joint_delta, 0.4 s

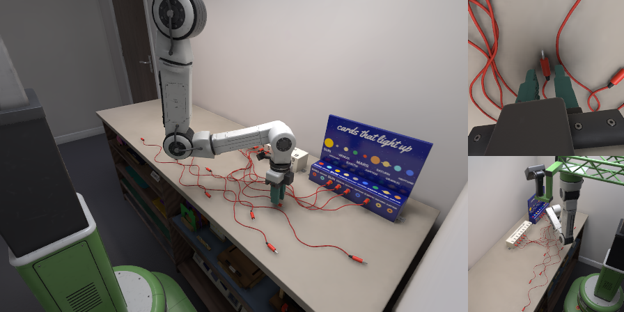R joints 51 -13 -11 116 -4 -101 40, 517 -228 31, 1 -4 -100, -99 -16 0, 25. Torso joints 586. Base. Camera -31 -629 576, 57 66 -50, 76 -65 0

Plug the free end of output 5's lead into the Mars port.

R496493502477494537498500 B500500500
